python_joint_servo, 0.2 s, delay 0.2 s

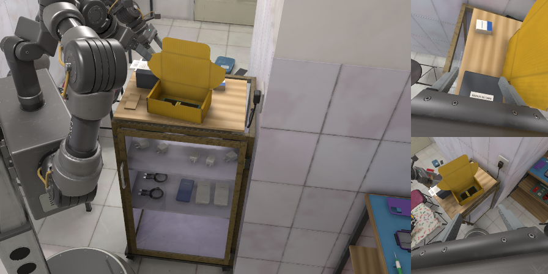R joints 167 15 -87 110 -77 37 -6, 349 -39 1382, 62 16 -76, 36 -93 9, 82. L joints 120 59 -102 102 -61 14 -77, 598 335 1119, 47 -40 -79, -62 -78 3, 91. Torso joints 698. Base. Camera -20 -1013 1970, 40 63 -66, 86 -50 5
right.servo_j([2.910, 0.261, -1.522, 1.923, -1.343, 0.637, -0.100])
right.gripper.move(0.082)
left.servo_j([2.095, 1.028, -1.779, 1.780, -1.072, 0.246, -1.342])
left.gripper.move(0.091)
torso.move(0.698)
base.move(0.000, 0.000, 0.000)

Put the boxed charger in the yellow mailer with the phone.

right.servo_j([2.908, 0.263, -1.521, 1.927, -1.341, 0.636, -0.097])
left.servo_j([1.976, 0.779, -1.803, 1.537, -0.964, 0.182, -1.305])
